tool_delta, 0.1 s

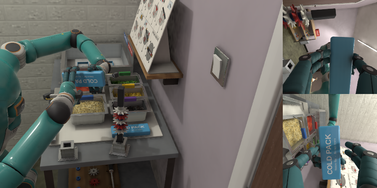R -211 526 950, 4 8 100, -16 -98 9, 76, tips 0 -46 146, 12 47 147, -12 47 147. L -153 548 967, -4 -16 -99, -16 -97 16, 54, tips 0 67 147, 12 -4 142, -12 -4 141. Base. Camera 1631, 3 51 86, 100 -5 0

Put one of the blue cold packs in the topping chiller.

R500499515501499500489t500509499i500490499m500490499 L500501500500500500485t500467504i500521487m500520487 B500500500
